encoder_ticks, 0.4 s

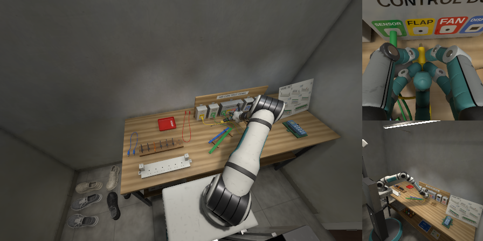R joints 47 62 80 86 29 24, 651 -458 60, 70 -4 -71, -61 -56 -57, 19, tips 0 -23 147, 19 -6 147, 4 8 145, 12 -17 94, -10 -2 144. Torso joints 784. Base. Head -14 49. Camera 18 165 878, 64 -16 -75, -24 -97 0
2585,2749,2963,3028,2381,2321,19,0,-23,147,19,-6,147,4,8,145,12,-17,94,-10,-2,144,784,0,0,2048,1889,2602

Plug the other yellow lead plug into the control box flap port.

2579,2762,2947,3080,2388,2285,16,0,-23,147,19,-7,147,-1,4,142,12,-17,93,-3,2,139,784,0,0,2048,1891,2602
